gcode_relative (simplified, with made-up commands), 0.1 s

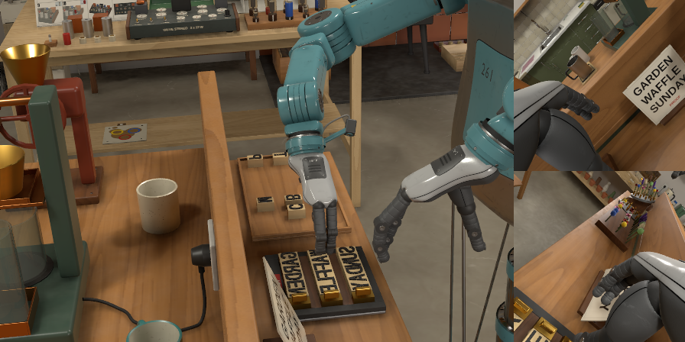R 444 23 152, 0 -1 -100, 18 98 -1, 50, tips 15 14 124, 21 79 126, 4 79 126. L 416 340 312, 0 0 -100, -97 26 0, 96, tips 15 12 123, 21 -106 124, 4 -106 125. Base. Camera 834 1122 853, -23 -87 -44, -96 28 -5

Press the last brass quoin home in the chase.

M2
